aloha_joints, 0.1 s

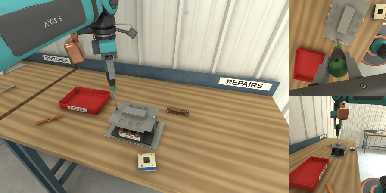R joints 1 -8 92 0 96 -127, 560 -12 267, 0 0 -100, -81 -58 0, 31. Base. Camera 146 -290 515, 76 28 -59, 34 -94 -2
[0.025, -0.146, 1.603, 0.002, 1.682, -2.218, 0.28, 0.000, 0.000, 0.000]

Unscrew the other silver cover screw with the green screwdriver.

[0.025, -0.145, 1.592, 0.002, 1.693, -2.470, 0.21, 0.000, 0.000, 0.000]
